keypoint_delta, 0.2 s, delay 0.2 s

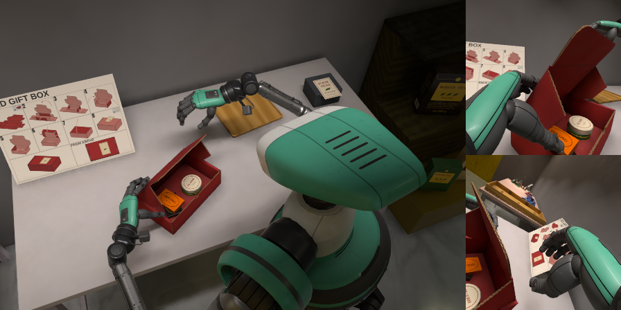R -119 922 857, -48 87 -13, -86 -49 -15, 48, tips 15 15 124, 21 78 125, 4 78 125, -13 80 122, -27 81 109. L -232 1040 655, 51 52 69, 43 53 -73, 96, tips 15 12 123, 21 -106 124, 4 -106 126, -13 -106 121, -27 -101 104. Base. Camera 1174, 1 78 62, 100 -1 0

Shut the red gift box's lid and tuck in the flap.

R463475460533507516515518535t500500500i500500500m500500500r500500500l499501500 L495524499527452530485469509t500500501i500499500m500500500r500500500l499497499 B500500500
